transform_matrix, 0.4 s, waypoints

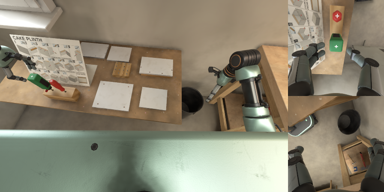R 444 -380 157, 4 -1 -100, 86 -50 4, 126, tips 0 -90 136, 12 89 137, -12 89 137. L 464 583 255, 0 -1 -100, -99 11 0, 56, tips 0 37 146, 12 -36 147, -12 -36 147. Base. Camera 114 1 744, 42 0 -91, 1 -100 0
right matrix: 0.502 0.864 0.038 0.444 0.865 -0.502 -0.013 -0.380 0.008 0.039 -0.999 0.157; gripper: 0.126; thumb: 0.000 -0.090 0.136; index: 0.012 0.089 0.137; middle: -0.012 0.089 0.137
left matrix: -0.114 -0.993 -0.004 0.464 -0.993 0.114 -0.006 0.583 0.007 0.003 -1.000 0.255; gripper: 0.056; thumb: 0.000 0.037 0.146; index: 0.012 -0.036 0.147; middle: -0.012 -0.036 0.147
base: 0.000 0.000 0.000

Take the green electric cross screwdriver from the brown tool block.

right matrix: 0.502 0.864 0.039 0.444 0.865 -0.502 -0.011 -0.380 0.009 0.039 -0.999 0.157; middle: -0.012 0.088 0.138
left matrix: -0.114 -0.993 0.011 0.464 -0.993 0.114 -0.015 0.582 0.014 -0.013 -1.000 0.147; gripper: 0.057; index: 0.012 -0.037 0.147; middle: -0.012 -0.037 0.147
